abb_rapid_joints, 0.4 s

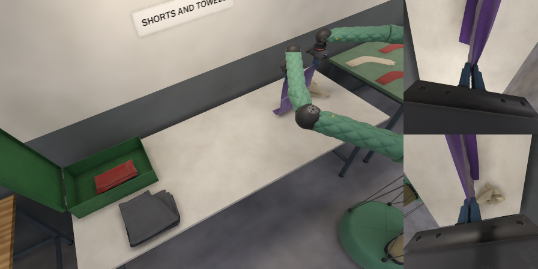R joints 107 7 -100 64 -72 90 -36, 919 119 356, 1 0 -100, 100 2 1, 3. L joints 104 44 -96 79 -82 95 -54, 915 342 333, 0 0 -100, -100 -1 0, 6. Torso joints 673. Base. Camera -44 1312 1317, 63 -21 -75, -44 -89 -11
T_ROB_R: MoveAbsJ [107.3,7.4,-100.2,64.1,-71.8,89.7,-35.8], vmax, fine, tool0;
T_ROB_R: g_MoveTo 2.7;
T_ROB_L: MoveAbsJ [103.7,44.1,-95.6,79.3,-81.8,95.3,-54.3], vmax, fine, tool0;
T_ROB_L: g_MoveTo 5.9;
Set_torso [672.6];
Set_base [0.0,0.0,0.0];

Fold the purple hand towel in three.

T_ROB_R: MoveAbsJ [106.2,10.6,-101.0,73.5,-73.0,86.5,-30.1], vmax, fine, tool0;
T_ROB_R: g_MoveTo 0.0;
T_ROB_L: MoveAbsJ [102.2,48.2,-96.7,87.3,-82.8,92.7,-50.4], vmax, fine, tool0;
T_ROB_L: g_MoveTo 7.3;
Set_base [-0.1,0.0,0.0];
